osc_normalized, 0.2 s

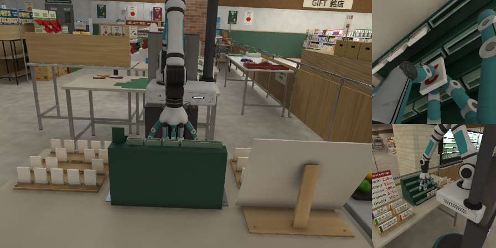R 475 37 121, 0 0 -100, 100 1 0, 6, tips 0 -11 146, 91 -30 145, 7 9 146, -6 9 146, -89 -29 145. Base. Camera 1388 75 531, -94 1 -34, -1 100 4

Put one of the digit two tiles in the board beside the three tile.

[0.004, -0.006, -0.074, 0.000, 0.000, 0.000, 1.00, 0.000, 0.000, 0.000, 0.000, 0.000, 0.000, 0.000, 0.000, 0.000, 0.000, 0.000, 0.000, 0.000, 0.000, 0.000, 0.000, 0.000, 0.000]
